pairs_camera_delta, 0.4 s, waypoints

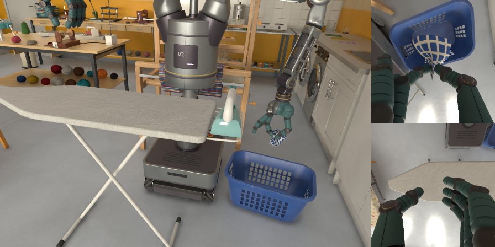R -558 -473 1155, -2 89 46, 97 13 -20, 60, tips 0 -45 232, 37 42 235, 0 43 235, -37 43 235. L 556 71 1558, -2 89 46, 74 32 -59, 2, tips 0 17 230, 37 -136 228, 0 -13 231, -37 -124 232. Camera 1340, 3 -89 -46

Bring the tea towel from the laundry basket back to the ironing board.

R: position x=+0 y=+0 z=+0 rotation rx=+0.0 ry=+0.1 rz=-0.1 grip=+1 thumb thumb_x=+0 thumb_y=+0 thumb_z=+0 index index_x=+0 index_y=+0 index_z=+0 middle middle_x=+0 middle_y=+0 middle_z=+0 ring ring_x=+0 ring_y=+0 ring_z=+0 | L: position x=-29 y=-115 z=-97 rotation rx=+0.6 ry=-2.3 rz=-0.7 grip=-2 thumb thumb_x=+0 thumb_y=-21 thumb_z=-10 index index_x=+0 index_y=-6 index_z=-4 middle middle_x=+0 middle_y=+29 middle_z=-14 ring ring_x=+0 ring_y=+0 ring_z=+0
